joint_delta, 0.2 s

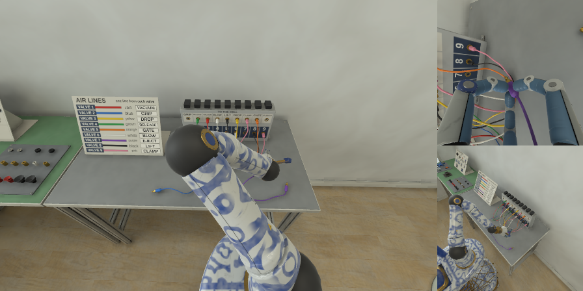R joints -57 47 -66 142 -37 -36 -103, 507 -50 937, 66 -18 -73, -68 30 -68, 10, tips 0 -12 133, 12 7 133, -12 6 133. Torso joints 570. Base. Head 0 48. Camera 19 151 1593, 67 0 -74, 0 -100 0

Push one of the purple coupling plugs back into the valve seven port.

R497514519482532613562490t500500500i492499496m508499496 B500500500
